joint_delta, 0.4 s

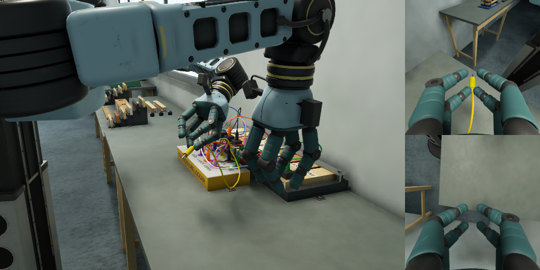R joints 74 76 -67 104 93 -97 3, 437 -366 227, -4 8 -100, 91 42 0, 14, tips 19 -15 131, 19 15 131, -19 15 131, -19 -15 131. L joints 78 28 -92 98 131 -61 13, 330 -80 206, -52 -63 -57, -77 64 -1, 14, tips 19 15 131, 19 -15 131, -19 -9 130, -19 9 130. Torso joints 737. Base. Camera 289 -811 419, 9 96 -27, 100 -9 -2

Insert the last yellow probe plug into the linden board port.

R500500500500500500500501t500501501i500500500m500500500r500500500 L629593502522465264411499t500500500i500500500m498509496r498490496 B500500500
